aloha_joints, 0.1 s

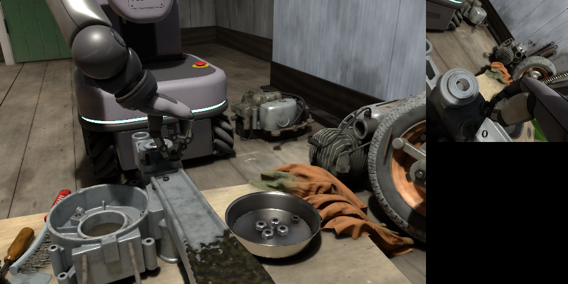R joints 103 14 25 64 11 -51 -111, 538 -56 209, 0 0 -100, -14 99 0, 3, tips 13 29 104, 13 51 105, 6 37 54, -8 35 49. Torso joints 156. Camera 1096 -178 465, -87 30 -39, 34 94 -4
[1.803, 0.245, 0.434, 1.120, 0.191, -0.882, -1.941, 0.03, 0.013, 0.029, 0.104, 0.013, 0.051, 0.105, 0.006, 0.037, 0.054, -0.008, 0.035, 0.049, 0.156]

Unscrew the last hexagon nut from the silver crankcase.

[1.886, 0.307, 0.417, 1.337, 0.288, -0.579, -1.789, 0.04, 0.013, 0.027, 0.104, 0.013, 0.051, 0.105, 0.006, 0.037, 0.055, -0.008, 0.035, 0.049, 0.156]
